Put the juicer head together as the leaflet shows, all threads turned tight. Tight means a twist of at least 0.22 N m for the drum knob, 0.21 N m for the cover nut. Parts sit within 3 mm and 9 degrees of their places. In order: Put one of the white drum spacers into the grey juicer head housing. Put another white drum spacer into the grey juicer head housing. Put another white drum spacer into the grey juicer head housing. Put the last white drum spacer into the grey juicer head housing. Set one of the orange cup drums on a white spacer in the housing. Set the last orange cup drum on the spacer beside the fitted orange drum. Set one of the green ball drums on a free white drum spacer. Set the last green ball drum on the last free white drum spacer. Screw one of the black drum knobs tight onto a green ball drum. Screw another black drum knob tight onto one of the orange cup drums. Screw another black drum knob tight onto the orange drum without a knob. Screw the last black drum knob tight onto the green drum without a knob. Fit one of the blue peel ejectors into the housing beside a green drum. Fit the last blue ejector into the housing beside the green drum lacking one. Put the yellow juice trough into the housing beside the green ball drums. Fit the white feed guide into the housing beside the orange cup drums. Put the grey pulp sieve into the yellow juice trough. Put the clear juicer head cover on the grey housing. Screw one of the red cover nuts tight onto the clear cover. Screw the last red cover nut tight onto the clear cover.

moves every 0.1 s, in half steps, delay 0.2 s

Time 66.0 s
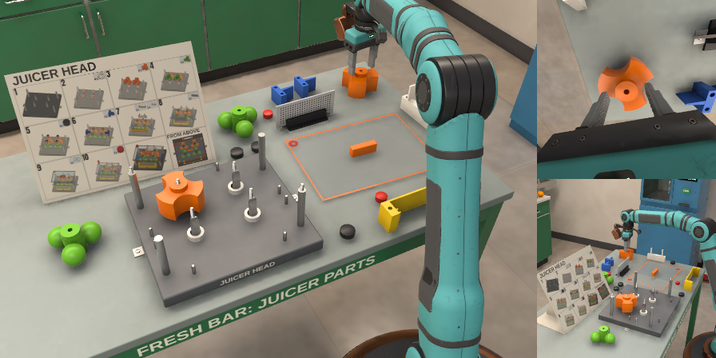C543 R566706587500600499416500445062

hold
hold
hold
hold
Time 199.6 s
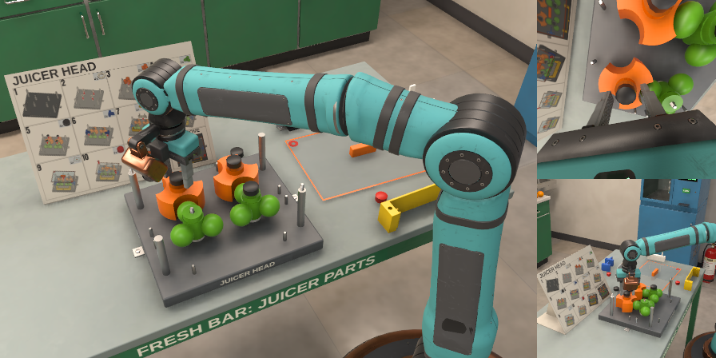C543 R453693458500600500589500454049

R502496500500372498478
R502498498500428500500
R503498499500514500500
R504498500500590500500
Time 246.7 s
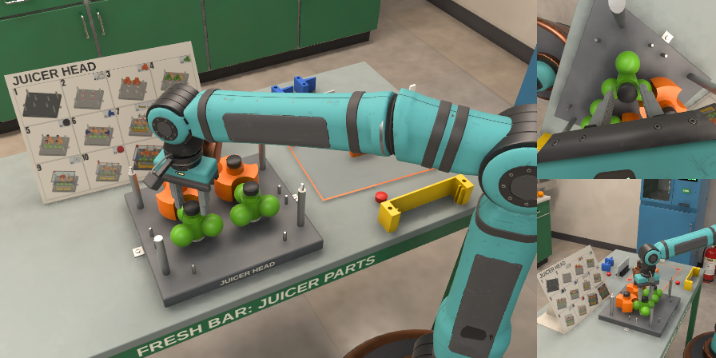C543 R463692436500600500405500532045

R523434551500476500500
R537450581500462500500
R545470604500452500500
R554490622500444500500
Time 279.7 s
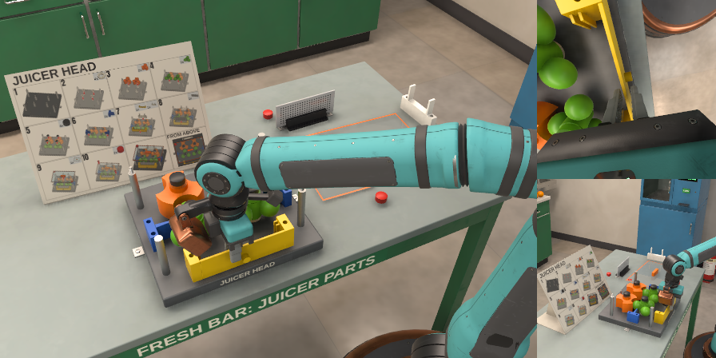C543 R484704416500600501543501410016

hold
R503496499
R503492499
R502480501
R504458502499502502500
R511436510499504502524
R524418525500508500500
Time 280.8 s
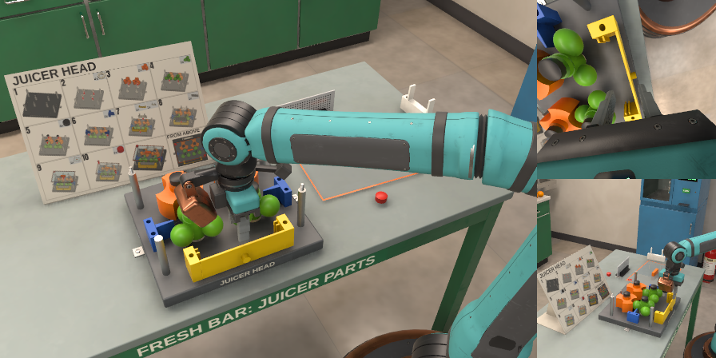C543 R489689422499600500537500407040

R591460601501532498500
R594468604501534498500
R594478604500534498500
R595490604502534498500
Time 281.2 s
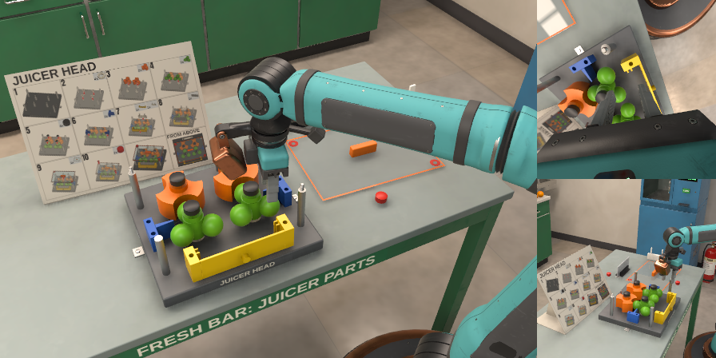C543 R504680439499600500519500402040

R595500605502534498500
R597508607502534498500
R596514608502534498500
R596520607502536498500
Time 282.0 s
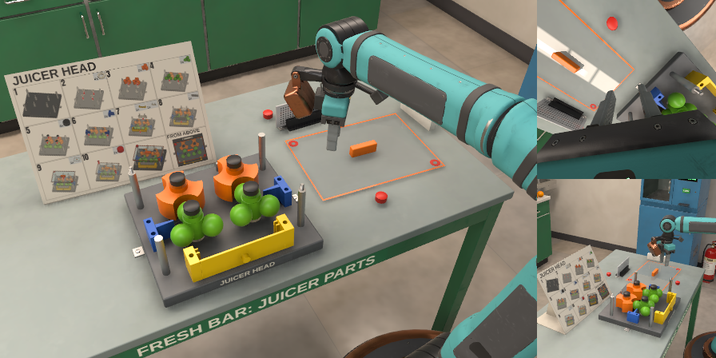C543 R538681477499600499475499403040

R596522607501536497500
R596522608501534497500
R595522607502534499500
R595522608502534499500
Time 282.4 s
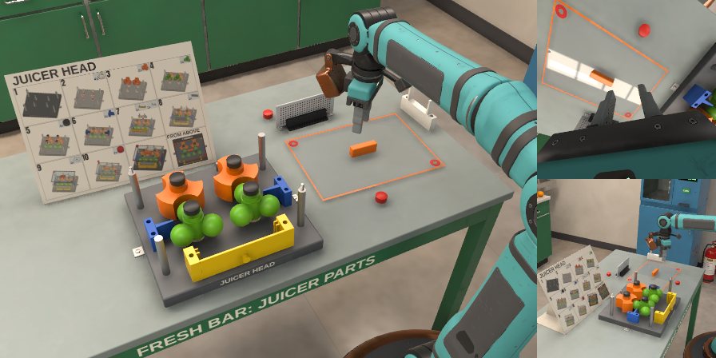C543 R555685497499600499455499411040

R597522607503536498500
R596522606501534497500
R597522607500534497500
R595522608502534499500
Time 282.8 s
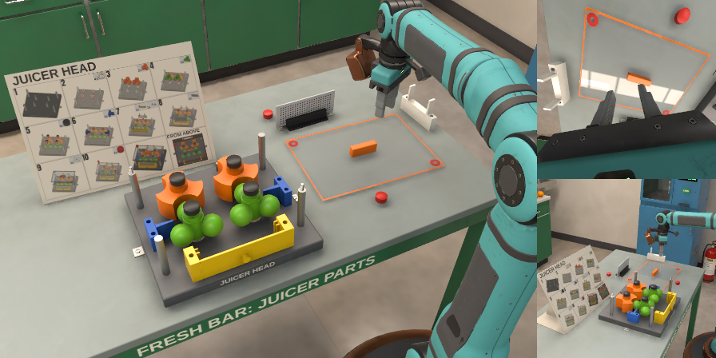C543 R572689516499600500436499423040

R595522606501534499500
R591520602501534499500
R583520592501530498500
R567516577501526498500
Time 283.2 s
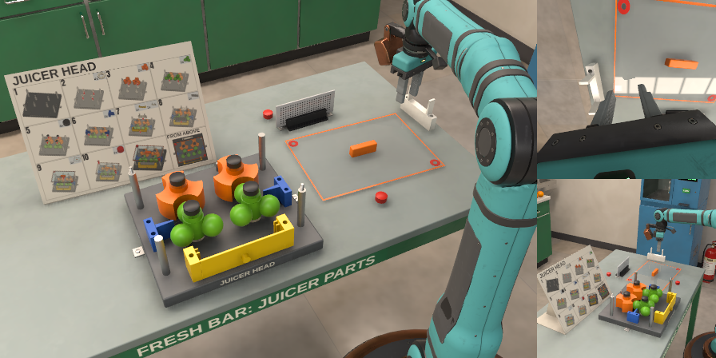C543 R590693536499600499421499438040

R548512554501518498500
R528506531501510498500
R513502514
R504498505501502498500
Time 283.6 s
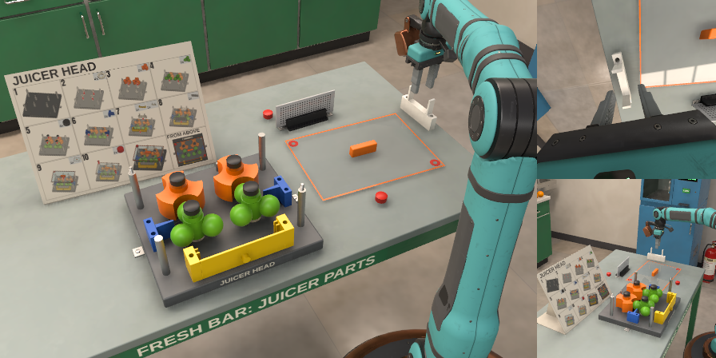C543 R601696549499600499413499451040

R500498500
hold
hold
hold
hold
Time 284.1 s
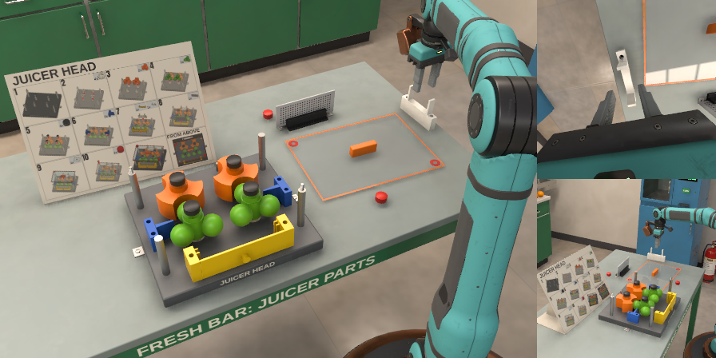C543 R602696550500600500412500452040

hold
R497498496
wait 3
R497508496
R497520496502500501500
R497538496
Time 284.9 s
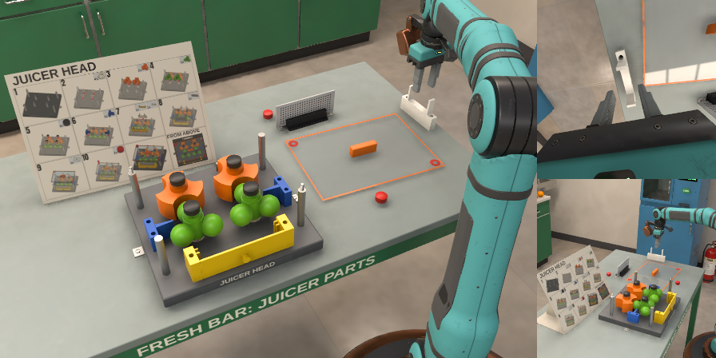C543 R602697550500600500412500452040

R499550497
R498562499
R498564499
R499552497
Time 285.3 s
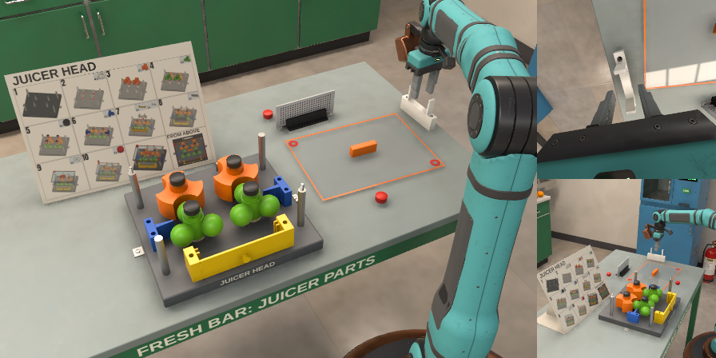C543 R602703550500600500412500452040

R499536497
R500520496
R499510497
hold
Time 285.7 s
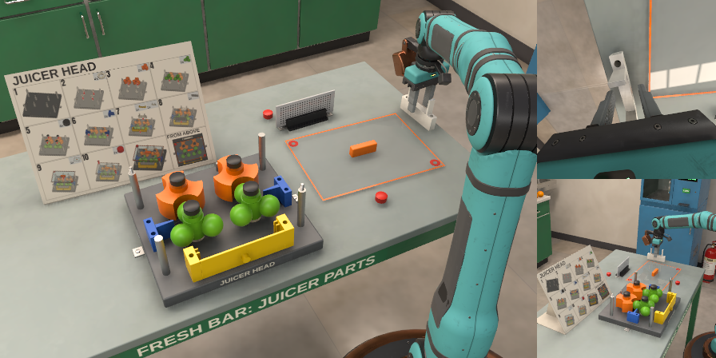C543 R602713550500600500412500452040

hold
R499498497500498500460
hold
hold
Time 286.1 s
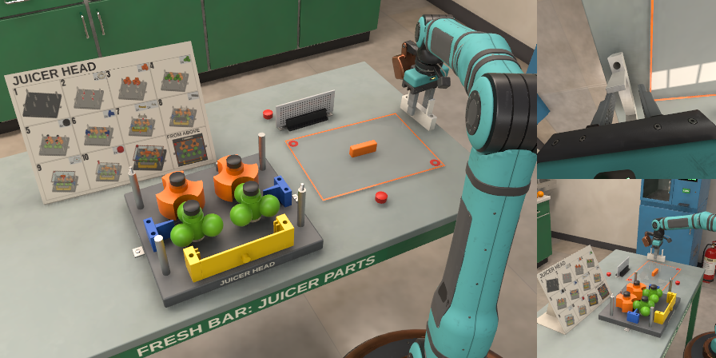C543 R602715550500600500412500452040

hold
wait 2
R499494497
R497486496499500497500
R486470492499498497500
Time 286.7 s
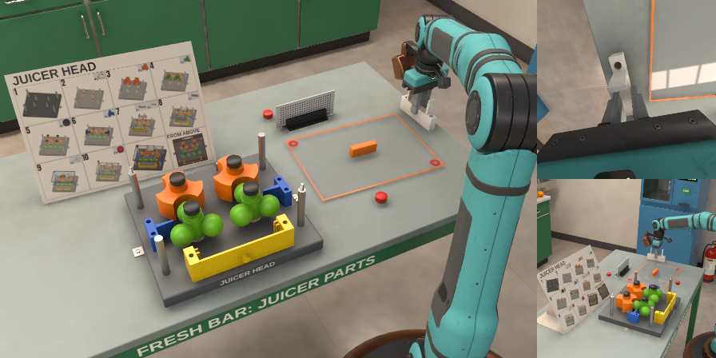C543 R602715550499600500413500451017

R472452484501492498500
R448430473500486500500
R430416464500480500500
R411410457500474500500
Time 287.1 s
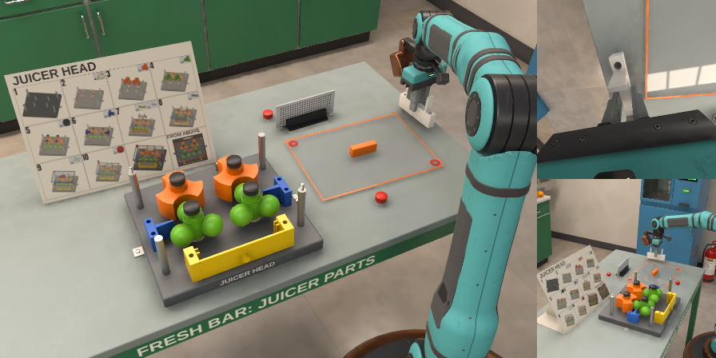C543 R600711549501600500413501450017

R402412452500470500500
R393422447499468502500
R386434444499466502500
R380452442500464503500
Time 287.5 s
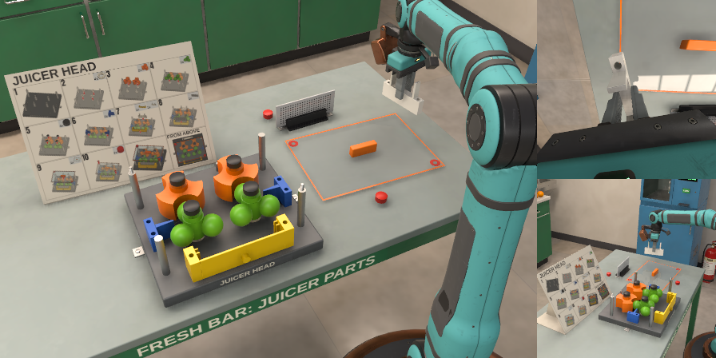C543 R585696542501600500422501437017

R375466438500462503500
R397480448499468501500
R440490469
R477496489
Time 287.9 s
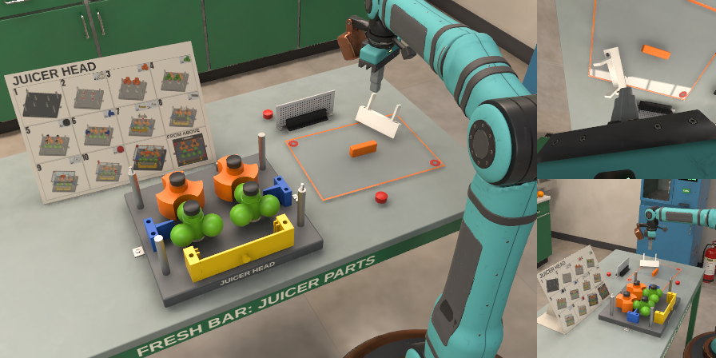C543 R564686532501600501438501422000

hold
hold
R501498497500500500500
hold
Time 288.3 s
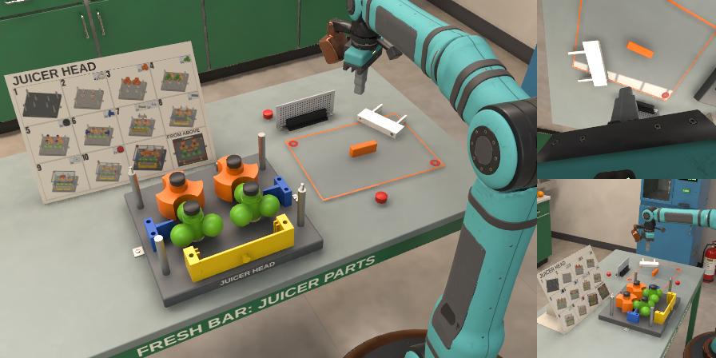C543 R556685528501600500444500417000

R502498499500502500500
R503500501501506502500
R508504504501518502500
R516510509500532500540
R526518515500552500540
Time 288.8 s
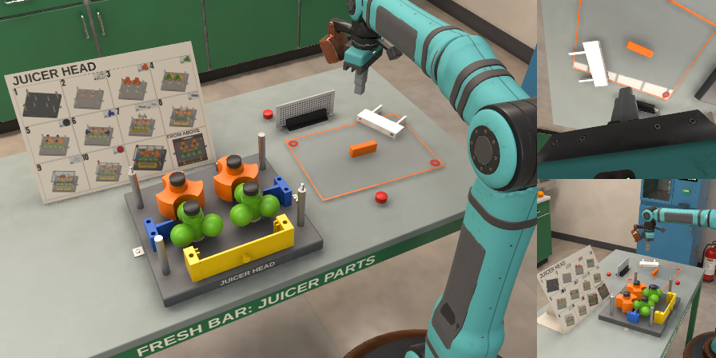C543 R557685529500600500443500418000

R533524522500568500540
R538528524500580500540
R540530527500586500540
R543532529500588500533
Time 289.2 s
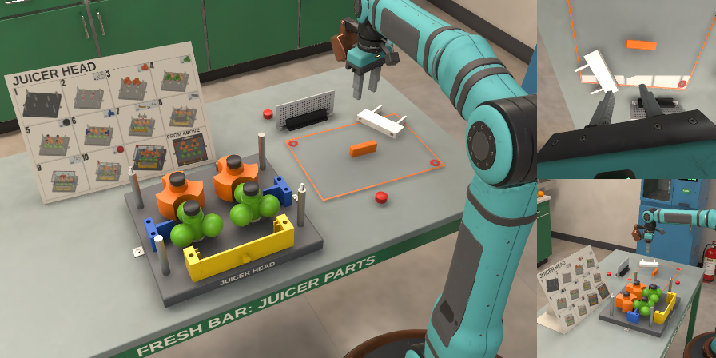C543 R561689532500600500418500442054

R545532528501588498500
R544532529501590498500
R543530528502590498500
R540530527502588500500
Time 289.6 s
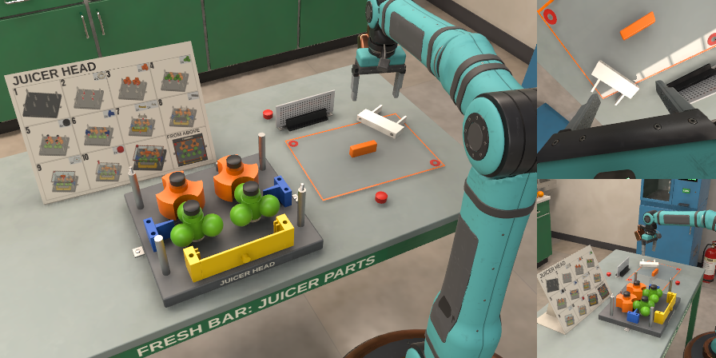C543 R569695538500600499400500494097

R539530526502584500500
R534526523500572500500
R527520516500556500500
R518512510500536500500
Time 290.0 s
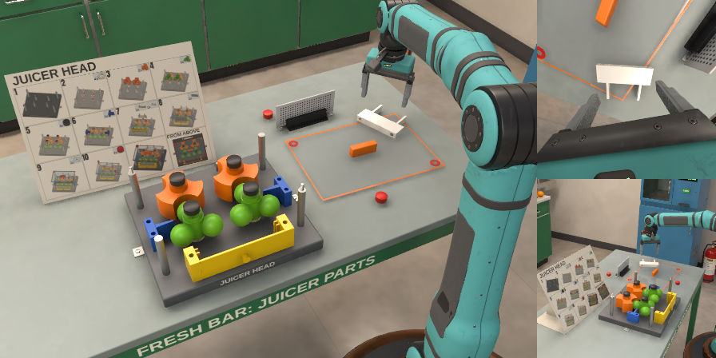C543 R576701543500600500412500548097

R508506504502520499500
R504500502502510499500
hold
hold
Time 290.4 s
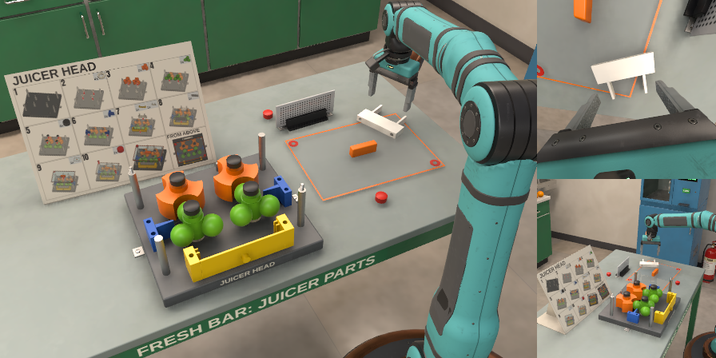C543 R580704545500600500425500566097

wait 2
R500498497497500500500
R500498497494500503500
R499498499488500511500
R500496500481500517500
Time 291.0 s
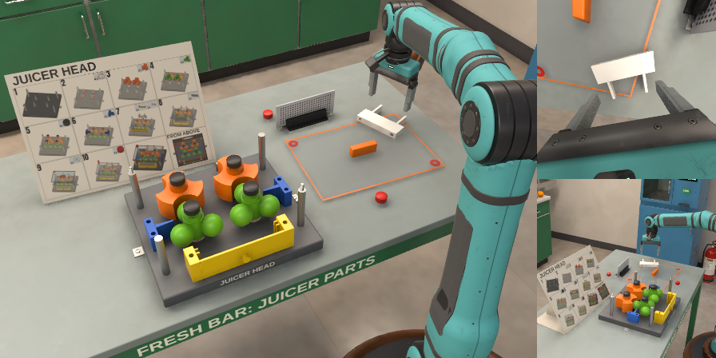C543 R580704545500600499426500567097

R503496500470500527500
R504498502463500534500
R506506503460500536500
R504518502464500532500
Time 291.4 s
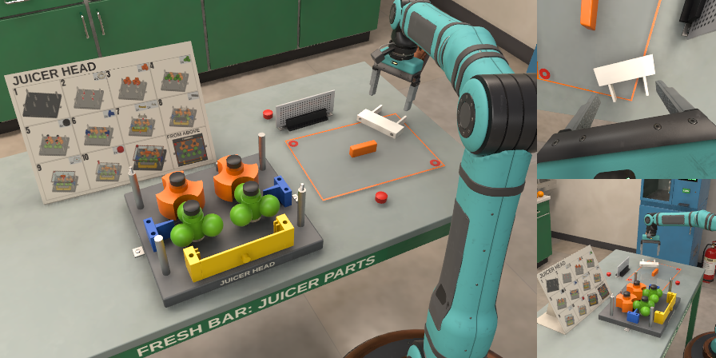C543 R580704545488598486426500567097

R501538499475500523500
R500550497485500513500
R499552499493500507500
R499544499
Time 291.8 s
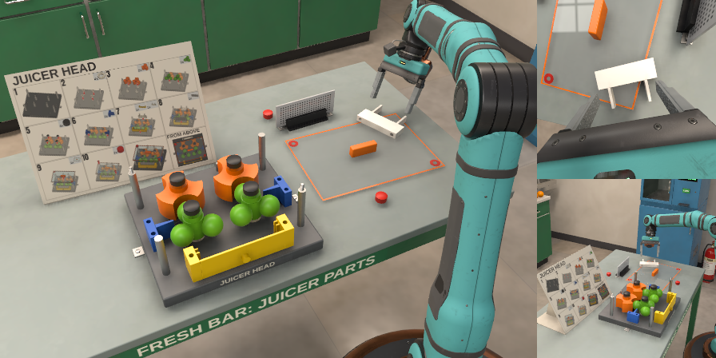C543 R581709546470590467426500567097

R500530497
R500516497
R500508497
R499508499500500500470
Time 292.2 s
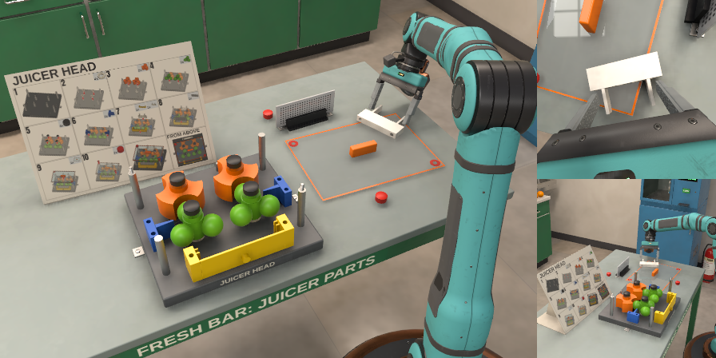C543 R581717546469588465426500567097

hold
hold
hold
hold
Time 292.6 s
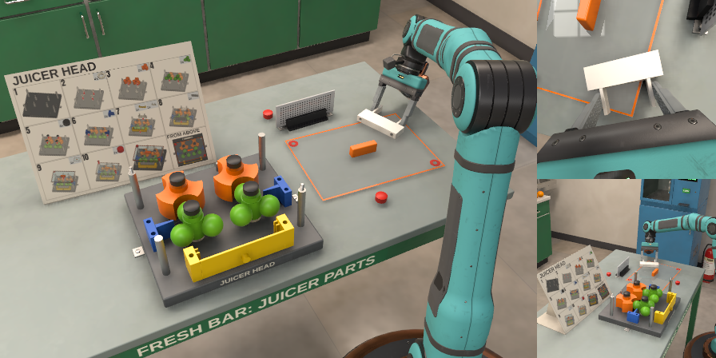C543 R581718546469588464426500567083

hold
R499498499501500499500
R501494499
R501480499
R500464497
R499444499503500500500
R499434501506498497500
R497438508510494491500
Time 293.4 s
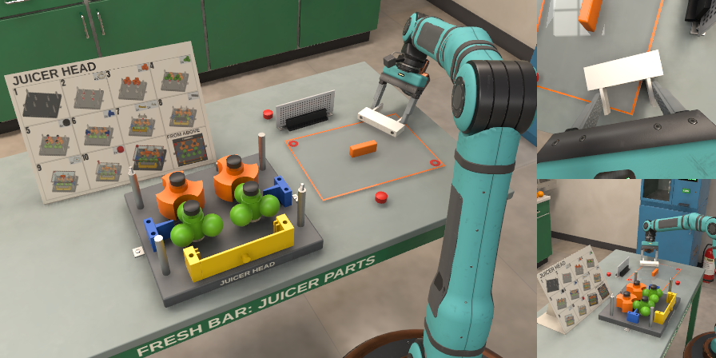C543 R581716546469588465426500567083

R495450518518490484500
R491468529530486476500
R491482539539482469500
R490492544549480466500
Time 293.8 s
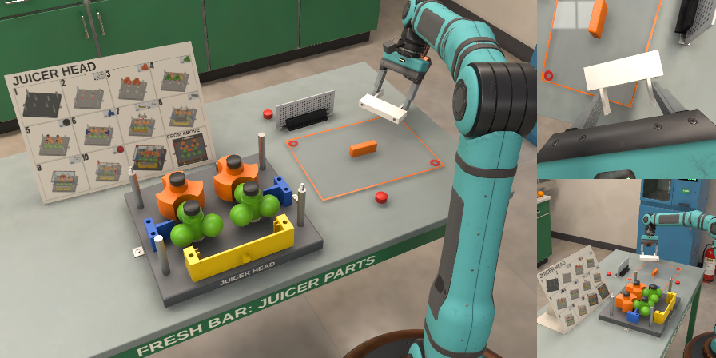C543 R581705548475592470424500564083

R489496548551478464500
R487496551555478466500
R486496552556478468500
R485494553559478469500
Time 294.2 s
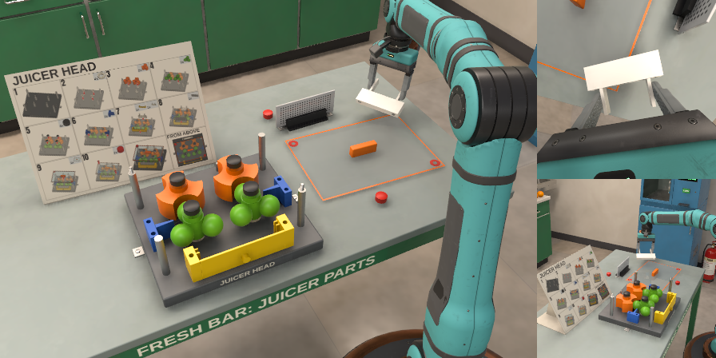C543 R579703556496600494416500555083

R484492553560478471500
R482490552560476473500
R480490551560476476500
R480490550560476478500
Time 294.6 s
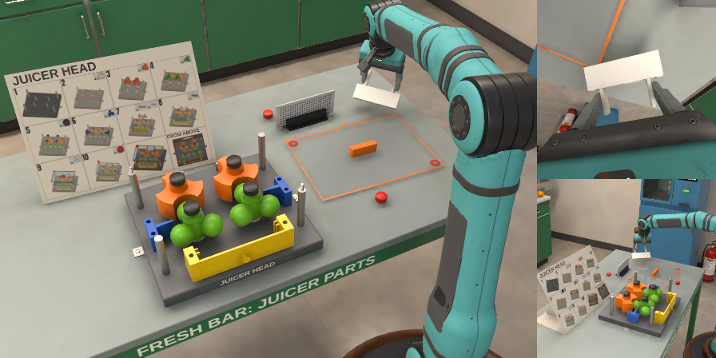C543 R577703566514595529410500543083

R480490548559478481500
R481496543554480485500
R481506533545482488500
R486518523531488493500
